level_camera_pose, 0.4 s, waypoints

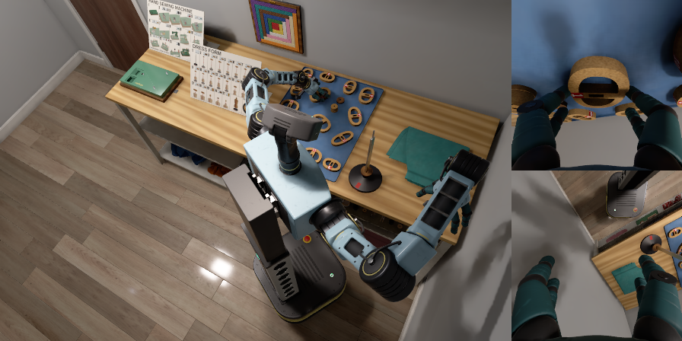R 359 1013 433, 0 100 0, -49 0 87, 112, tips 19 -66 131, 19 66 131, -19 66 131, -19 -66 131. L 98 1474 1312, 53 81 25, -42 0 91, 69, tips 18 45 131, 19 -41 131, -19 -51 131, -19 52 131. Base. Camera 1504, -14 85 51, 99 16 0
R590753358500600500451500587112t500500500i500500500m500500500r500500500 L524869578553581525458500591069t500500500i500500500m500500500r500500500 B500500500

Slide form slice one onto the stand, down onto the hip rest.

L525857576554581525458500591056t500486500i500520498m500499500r500501500
